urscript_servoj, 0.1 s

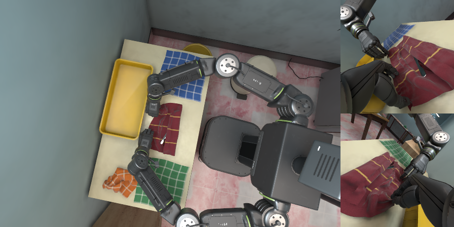R joints 92 22 -104 55 135 -65 -73, 606 -68 44, -1 1 -100, -7 100 1, 0, tips 11 36 104, 18 40 105, 3 37 105, -11 38 102, -23 40 92. L joints 88 27 -100 63 128 -57 -64, 603 76 21, 0 -3 -100, -7 100 -3, 58, tips 13 -4 104, 18 -74 105, 3 -75 105, -11 -75 102, -22 -75 92. Torso joints 587. Base. Camera 517 -6 995, 2 -7 -100, -97 -26 0
servoj([1.6018, 0.3755, -1.8199, 0.9659, 2.3614, -1.1302, -1.2661]) # right
rq_move(255) # right
set_thumb([0.011, 0.036, 0.104]) # right
set_index([0.018, 0.040, 0.105]) # right
set_middle([0.003, 0.037, 0.105]) # right
set_ring([-0.011, 0.038, 0.102]) # right
set_little([-0.023, 0.040, 0.092]) # right
servoj([1.5316, 0.4712, -1.7492, 1.1016, 2.2382, -0.9921, -1.1127]) # left
rq_move(71) # left
set_thumb([0.013, -0.004, 0.104]) # left
set_index([0.018, -0.074, 0.105]) # left
set_middle([0.003, -0.075, 0.105]) # left
set_ring([-0.011, -0.075, 0.102]) # left
set_little([-0.022, -0.075, 0.092]) # left
set_torso([0.587])
set_base([0.000, 0.000, 0.0000])

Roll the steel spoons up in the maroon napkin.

set_thumb([0.017, 0.065, 0.089]) # right
set_index([0.015, 0.023, 0.096]) # right
set_middle([0.004, 0.031, 0.100]) # right
set_ring([-0.011, 0.039, 0.102]) # right
servoj([1.5201, 0.4696, -1.7487, 1.0952, 2.2366, -0.9872, -1.1219]) # left
set_thumb([0.012, -0.004, 0.104]) # left
set_ring([-0.010, -0.075, 0.102]) # left
set_little([-0.023, -0.077, 0.091]) # left
set_base([0.000, 0.000, 0.0001])
